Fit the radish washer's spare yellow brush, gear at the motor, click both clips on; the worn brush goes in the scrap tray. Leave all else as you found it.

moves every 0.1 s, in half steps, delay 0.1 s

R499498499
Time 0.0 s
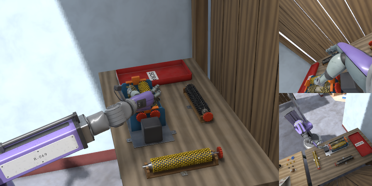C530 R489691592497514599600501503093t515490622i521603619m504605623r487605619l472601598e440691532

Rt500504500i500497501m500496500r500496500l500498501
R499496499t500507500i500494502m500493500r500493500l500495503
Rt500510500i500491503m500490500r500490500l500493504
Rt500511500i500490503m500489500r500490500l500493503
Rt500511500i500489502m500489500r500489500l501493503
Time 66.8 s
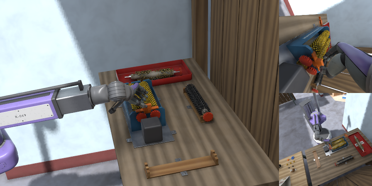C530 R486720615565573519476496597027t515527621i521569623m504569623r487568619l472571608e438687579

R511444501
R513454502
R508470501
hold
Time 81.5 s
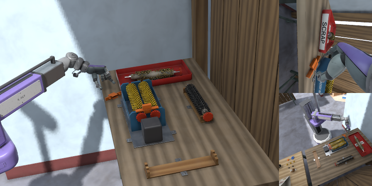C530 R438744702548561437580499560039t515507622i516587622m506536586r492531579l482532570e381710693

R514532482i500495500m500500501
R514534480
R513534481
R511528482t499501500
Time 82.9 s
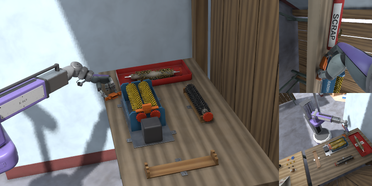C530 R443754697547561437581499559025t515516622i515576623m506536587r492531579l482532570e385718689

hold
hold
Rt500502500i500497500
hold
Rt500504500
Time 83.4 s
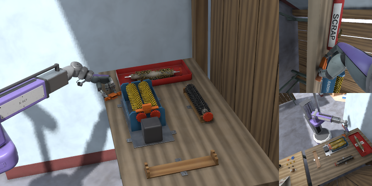C530 R442754697547561437581499559020t515518622i515571623m506536587r492531579l482532570e385718689

Rt500506499i500497500m500500499r500500498l501500500
Rt501513497i501490498m500499496r500499496l501499497
Rt501517496i502483497m500498496l502499496
R500490497m500498496r500499496
R500474497t501518495i502482496m500498496r500499496l502499496
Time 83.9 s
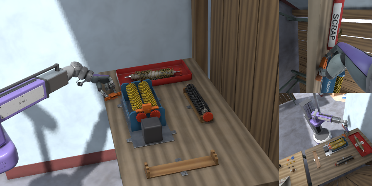C530 R442754697547561437581499559017t515521622i515571623m506535584r492530576l483531567e385718689

R500460497m500498496r500499496l501499496
R500454500m500499496r500499496l501499496
R500462500m501499496r500499496l501499496
Rm501499496r500499496l501500497
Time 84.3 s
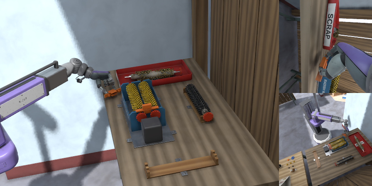C530 R443747697547561437581499559016t515521622i515570623m506533579r492529571l484530562e385711689

R500492497m500499496r500499496
Rm500499496r500499496l500501498
R500498497
Rt501517496m500500497r500500496l500501498
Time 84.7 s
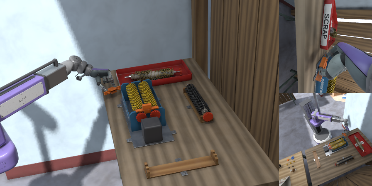C530 R443745697547561437581499559015t515521622i515570623m507532574r492528568l484530559e385711689

hold
Rm500500497
R499500499
Rm500501498r500501498
hold
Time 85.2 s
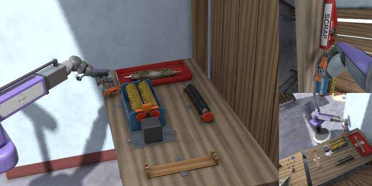C530 R442746697547561437581499559015t515521622i515570623m507532571r492528565l483531557e385711689

hold
R504482496503500500500
R509466495510498499500
R518452490519496497500
R523450487527496495500
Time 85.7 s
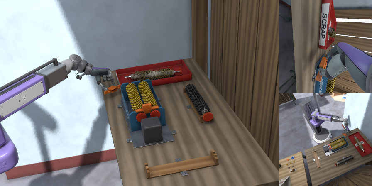C530 R443743697547563438580498559016t515521622i515570623m507533570r493529564l483531557e385708688

R528450486534494494500
R525454486540494494500
R524454484541494495500
R519456486541494498500
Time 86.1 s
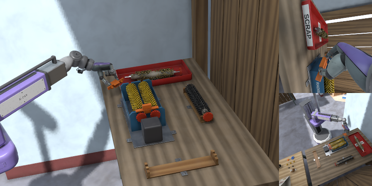C530 R448734696552573455578482560016t515521622i515570623m507533570r493529564l483531557e387701678

R519456486541496501500
R516460485541496504500
R516460485541498504500
R515462484541498507500
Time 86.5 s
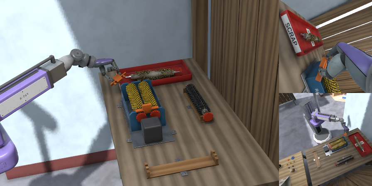C530 R452726694552583479576466555016t515521622i515570623m507533570r493529564l483531557e390694667

R515462484539500508500
R517462483539502511500
R518466481537504512500
R521470481539504514500
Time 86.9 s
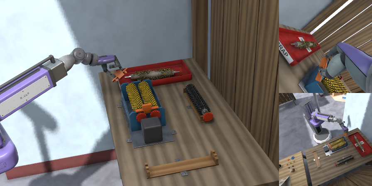C530 R456718692546589506579456542016t515521622i515570623m507533570r493529564l483531557e395688656

R524474482537504518500
R525478480536504519500
R528482481533504522500
R530488479532504525500
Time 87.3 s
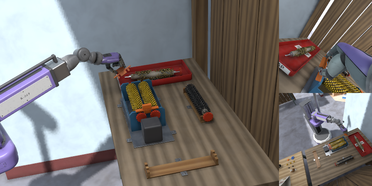C530 R459714690537590525585457530016t515521622i515570623m507533570r493529564l483531557e400685650

R534492481529504527500
R535496480528504529500
R537502481526504530500
R539506481525502531500
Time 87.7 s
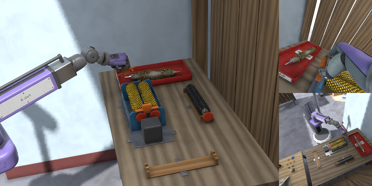C530 R465712687521588542593468520016t515521622i515570623m507533570r493529564l483531557e410683643

R539512481523498533500
R539516481523496533500
R539522481521496532500
R537526481519496531500
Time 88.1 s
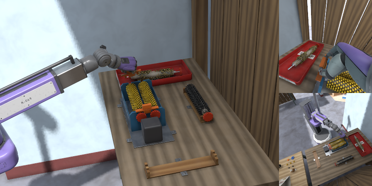C530 R474715684499581559598489516016t515521622i515570623m507533570r493529564l483531557e427684635

R528528483514496522500
R518526487510496515500
R507516493
hold
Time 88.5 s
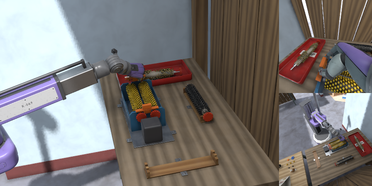C530 R478720682487574565598501519016t515521622i515570623m507533570r493529564l483531557e435688631

hold
hold
R500500500499500501500
R498502504494502502500
R498506504
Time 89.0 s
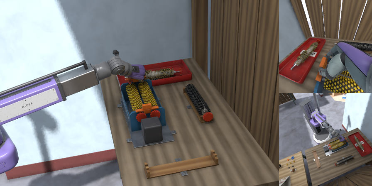C530 R478721682485574565598503519016t515521622i515570623m507533570r493529564l483531557e436688632

R497508503
R499508499
R499508499
R499508499
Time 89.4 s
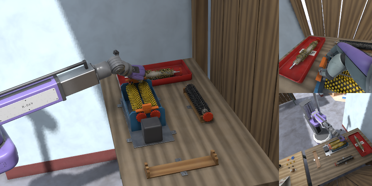C530 R478723682485575564598504518016t515521622i515570623m507533570r493529564l483531557e436689633

R499510499
R499510499
R500508497
R500506497
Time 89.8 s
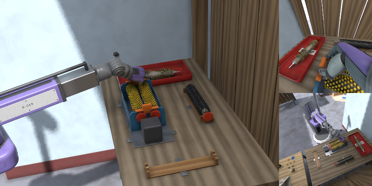C530 R478725682485575564598504518016t515521622i515570623m507533570r493529564l483531557e436691632

hold
R499498499t499518495r499500498
hold
hold
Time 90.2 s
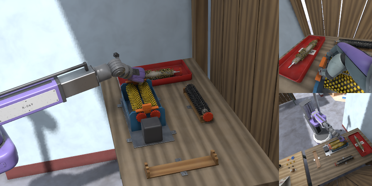C530 R478725682485575564598504518016t515521622i515570622m507533570r492529564l483531557e436691632

hold
hold
hold
R499502499
R499504499t502531489i505468490m500500502r500501500l501500502
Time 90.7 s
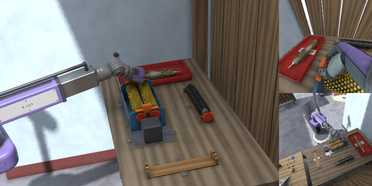C530 R478725682485575564598504518016t514521622i515570622m507533570r492529564l483531556e436691632

R499510499t506547476i509452476
R500518500t507551470i508447469m500500501r500500499
R499522501t506552469m500500499
R500528500499498501500t505550471i507446469l501500500
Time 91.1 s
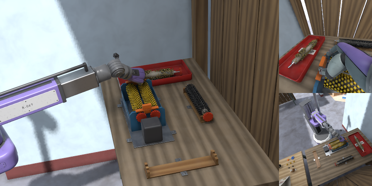C530 R478726682486575565598504518013t516523621i518571623m507533571r492529565l483531557e435692632

R503528500t506549471i508445470
Rt506548471
R505516503
R505506503
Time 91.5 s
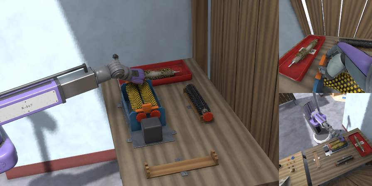C530 R477727682486575565598503518013t518525621i518573623m507533570r492529565l483531557e435694632

R505496503
R504490502
R506490500
hold
